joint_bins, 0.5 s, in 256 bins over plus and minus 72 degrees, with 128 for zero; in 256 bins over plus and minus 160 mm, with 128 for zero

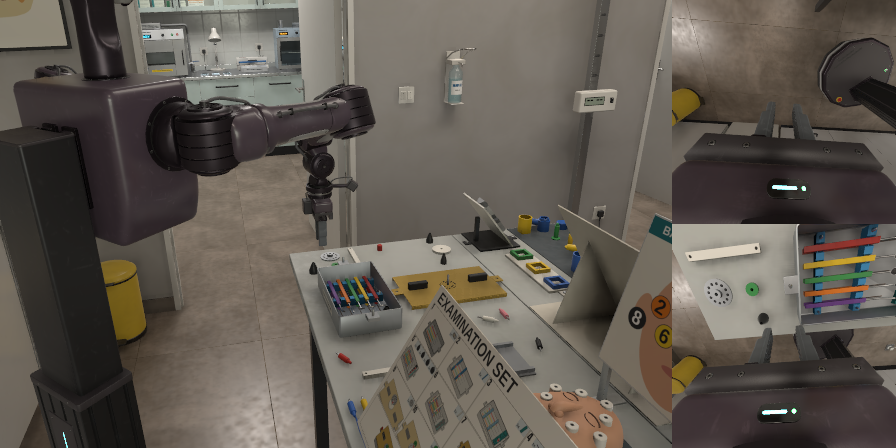R joints 92 20 -112 77 -69 6 13, 539 -97 127, 0 1 -100, -70 -72 -1, 33. L joints 104 63 -119 101 -73 2 82, 458 348 163, 0 0 -100, -70 -71 0, 24. Torso joints 857. Base. Camera -527 -892 709, 76 53 -38, 56 -83 -3

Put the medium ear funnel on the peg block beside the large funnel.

124 116 127 113 129 130 126 111 128 128 128 128 128 128 128 56 128 128 128 128
